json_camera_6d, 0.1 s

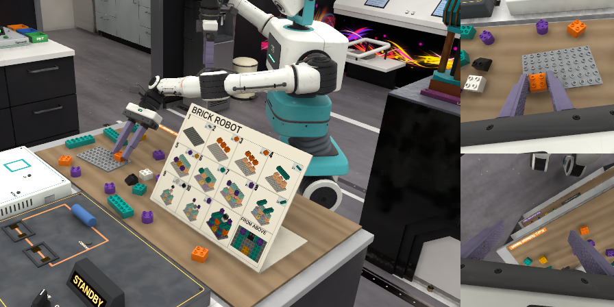R -81 -313 1704, -6 90 44, 11 44 -89, 128. L -358 -2 1555, -47 86 -20, -80 -31 52, 37. Base. Camera 748, 6 -89 -44
{"right": {"position": [-0.081, -0.313, 1.704], "rotation": [0.992, 0.010, 0.124, 0.107, 0.444, -0.889], "gripper": 0.128}, "left": {"position": [-0.358, -0.002, 1.555], "rotation": [-0.383, -0.401, -0.832, -0.796, -0.314, 0.518], "gripper": 0.037}, "base": [0.000, 0.000, 0.000]}

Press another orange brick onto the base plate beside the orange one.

{"right": {"position": [-0.081, -0.313, 1.704], "rotation": [0.992, 0.010, 0.124, 0.107, 0.445, -0.889], "gripper": 0.128}, "left": {"position": [-0.354, -0.022, 1.545], "rotation": [-0.388, -0.403, -0.829, -0.791, -0.317, 0.524], "gripper": 0.045}, "base": [0.000, 0.000, 0.000]}
